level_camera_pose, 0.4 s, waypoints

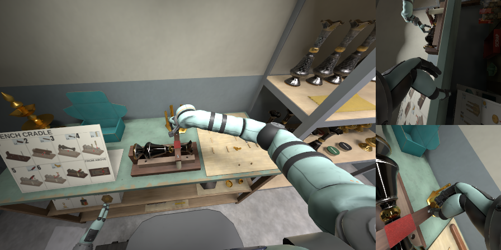R -63 492 421, 1 100 4, -56 -3 83, 6, tips 12 28 104, 18 44 105, 3 49 105. L -391 704 106, -31 50 81, -53 61 -59, 44, tips 13 -10 104, 17 -67 105, 3 -67 105. Base. Head -6 44. Camera 1463, 0 73 68, 100 -1 0
R484623355501600504444497583006t500500500i500500500m500500500 L402676277469550581447561441044t500500500i500500500m500500500 B500500500 E500500

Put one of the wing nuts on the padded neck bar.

R484625355501600505444496583000t502519493i499491496m500492496 L402676277469550581447562442044t499501500 B500501500
